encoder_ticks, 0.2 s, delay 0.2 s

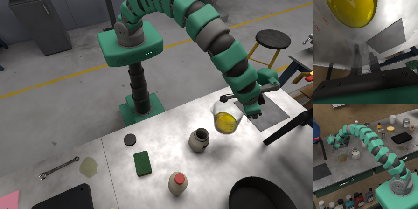R joints -35 21 17 11 17 18 -67, 757 292 158, 26 48 -84, -88 47 0, 22. Torso joints 438. Camera 915 -201 724, -54 21 -82, 41 91 -3
1646,2286,2236,2172,2236,2249,1285,22,438

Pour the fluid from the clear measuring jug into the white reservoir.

1618,2295,2308,2143,2415,2271,1112,0,438
